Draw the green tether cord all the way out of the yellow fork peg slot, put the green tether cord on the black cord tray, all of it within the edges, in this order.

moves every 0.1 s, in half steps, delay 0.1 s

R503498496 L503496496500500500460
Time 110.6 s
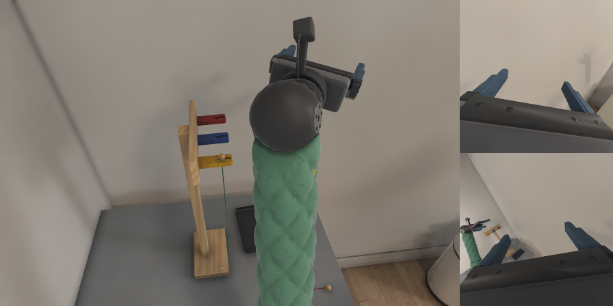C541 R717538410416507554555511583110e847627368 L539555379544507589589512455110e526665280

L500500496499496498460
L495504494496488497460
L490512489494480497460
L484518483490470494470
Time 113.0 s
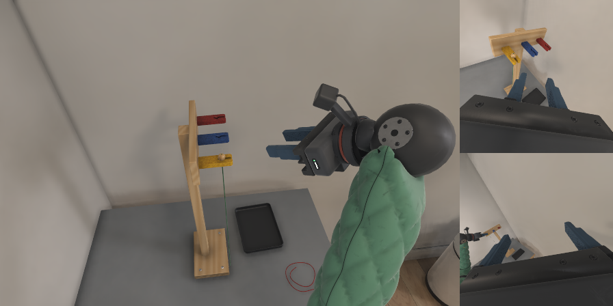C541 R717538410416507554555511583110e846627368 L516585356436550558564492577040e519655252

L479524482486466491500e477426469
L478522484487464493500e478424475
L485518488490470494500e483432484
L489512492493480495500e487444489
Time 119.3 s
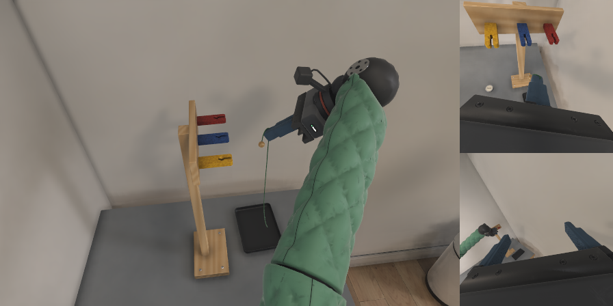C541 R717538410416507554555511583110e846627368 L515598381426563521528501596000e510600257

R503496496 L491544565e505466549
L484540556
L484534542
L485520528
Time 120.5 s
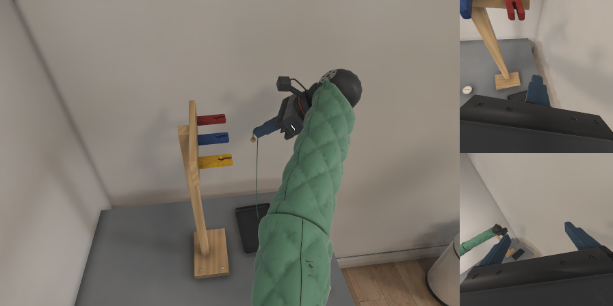C541 R717538410416507554555511583110e847627368 L510612400426564522529500596000e511591269

hold
hold
hold
hold
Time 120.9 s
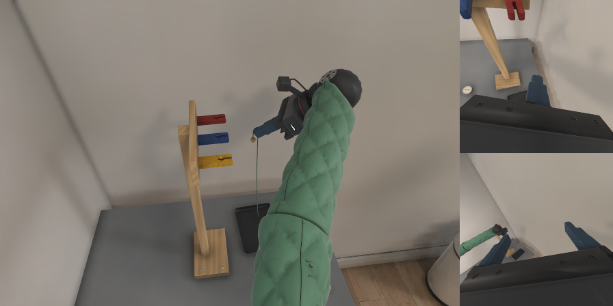C541 R717538410416507554555511583110e847627368 L510612400426564522529500596000e511591269

hold
hold
hold
hold
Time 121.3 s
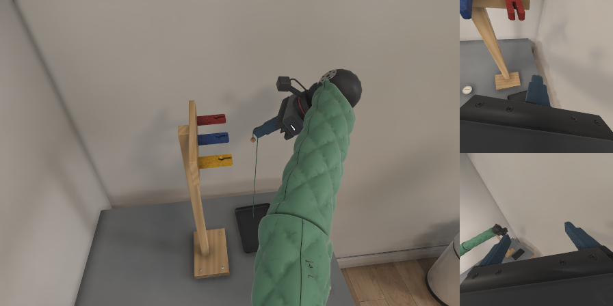C541 R717538410416507554555511583110e846627368 L510612400426564522529500596000e511591268

hold
hold
hold
hold
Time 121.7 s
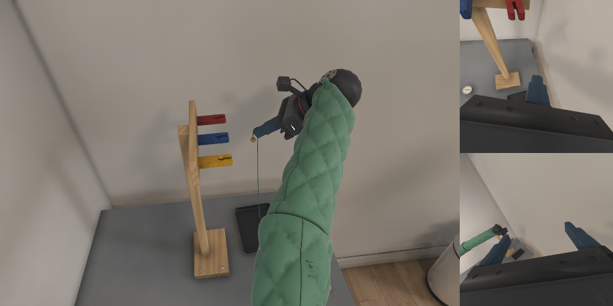C541 R717538410416507554555511583110e846627368 L510612400426564522529500596000e511591268

hold
hold
L491510500
L480526497
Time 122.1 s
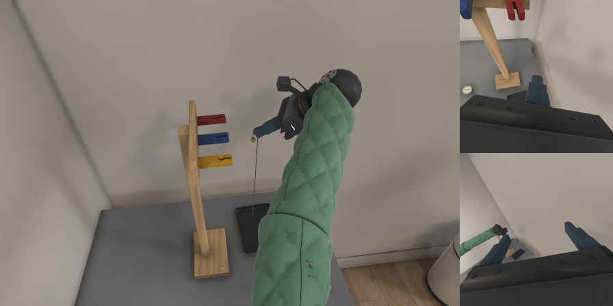C541 R717538410416507554555511583110e847627368 L510612400426564522529500596000e511591268

L475542479499500498500
L481550460
L493554447
L509554443
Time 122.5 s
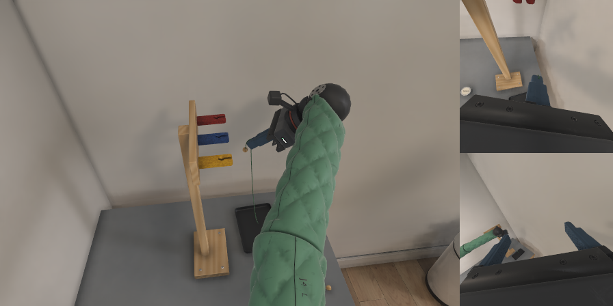C541 R717538410416507554555511583110e846626368 L505622395427564522529500596000e510600261

L521554446
L532554454
L541554471
L548556493
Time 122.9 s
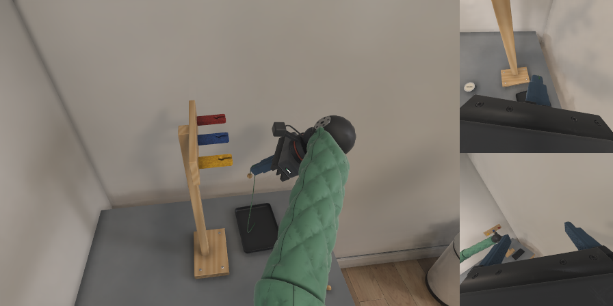C541 R717538410416507555555511583110e847627368 L509633386427564522529500596000e510607254

L542554519
R504498498 L531556538
L518554547e506438571
L506554551e510436579
